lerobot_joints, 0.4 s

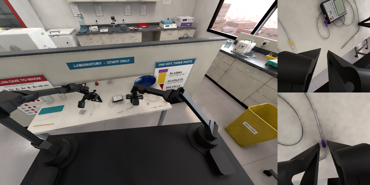R joints 50 54 50 7 70 -134, 423 -7 814, -3 15 -99, 2 -99 -15, 16. L joints 18 6 118 34 48 148, 397 269 904, 7 -46 -89, -50 -79 37, 14. Camera -126 -7 1509, 70 -6 -71, -9 -100 0
{"right_j1.pos": 49.7, "right_j2.pos": 53.8, "right_j3.pos": 50.4, "right_j4.pos": 7.0, "right_j5.pos": 70.3, "right_j6.pos": -133.8, "right_grip.pos": 25, "left_j1.pos": 18.3, "left_j2.pos": 6.1, "left_j3.pos": 117.9, "left_j4.pos": 33.9, "left_j5.pos": 47.8, "left_j6.pos": 148.2, "left_grip.pos": 22}

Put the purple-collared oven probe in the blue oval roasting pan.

{"right_j1.pos": 49.6, "right_j2.pos": 53.8, "right_j3.pos": 50.5, "right_j4.pos": 7.1, "right_j5.pos": 70.3, "right_j6.pos": -134.0, "right_grip.pos": 1, "left_j1.pos": 18.3, "left_j2.pos": 6.1, "left_j3.pos": 117.9, "left_j4.pos": 33.9, "left_j5.pos": 47.8, "left_j6.pos": 148.2, "left_grip.pos": 21}
